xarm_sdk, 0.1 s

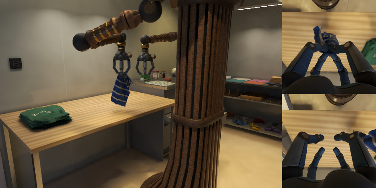R 520 -187 1109, 0 0 -100, 70 71 0, 54, tips 0 -37 179, 37 0 179, 0 37 179, -37 0 179. L 550 54 1123, 1 0 -100, -70 71 -1, 8, tips 0 16 174, 15 1 173, 0 -12 172, -15 0 173. Base. Camera -670 1101 1319, 68 -70 -22, -72 -69 0
right.set_servo_cartesian([519.9, -186.8, 1109.5, 179.9, 0.2, 135.3])
right.set_gripper_position(233)
right.move_thumb(0.0, -36.6, 178.8)
right.move_index(36.8, 0.1, 178.8)
right.move_middle(0.0, 36.6, 178.8)
right.move_ring(-36.7, -0.2, 179.2)
left.set_servo_cartesian([550.2, 54.1, 1123.4, -179.6, 0.1, -135.3])
left.set_gripper_position(36)
left.move_thumb(0.0, 15.7, 174.0)
left.move_index(14.8, 0.7, 173.0)
left.move_middle(0.0, -12.0, 172.3)
left.move_ring(-15.3, 0.5, 172.9)
base.move(0.0, 0.0, 0.0)

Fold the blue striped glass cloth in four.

right.set_servo_cartesian([520.0, -187.2, 1109.4, 179.9, 0.2, 135.3])
right.move_thumb(0.0, -36.5, 179.4)
right.move_index(37.1, 0.1, 179.5)
right.move_middle(0.0, 37.0, 179.0)
right.move_ring(-37.0, -0.2, 179.3)
left.set_servo_cartesian([550.3, 53.7, 1123.4, -179.6, 0.1, -135.3])
left.set_gripper_position(0)
left.move_thumb(0.0, -5.2, 159.6)
left.move_index(-16.2, -0.3, 149.7)
left.move_middle(0.0, 16.8, 149.9)
left.move_ring(15.6, 0.4, 150.6)
